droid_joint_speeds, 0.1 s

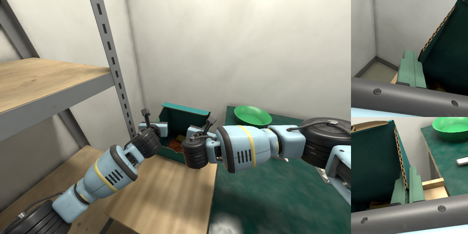R joints 114 30 -103 109 13 -107 112, 617 -205 161, 81 -50 -30, -53 -85 -2, 3. L joints 81 11 -58 88 -9 -59 58, 706 6 154, 94 -17 -29, -18 -98 0, 0. Torso joints 359. Base. Head -8 36. Camera 217 -11 526, 80 -11 -59, -14 -99 0

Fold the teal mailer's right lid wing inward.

[0.00, 0.00, 0.00, 0.00, 0.00, 0.00, 0.00, 0.97, -0.01, -0.07, -0.01, 0.00, -0.05, -0.05, 0.01, 1.00, 0.000, 0.000, 0.000, 0.00, 0.00, 0.00]
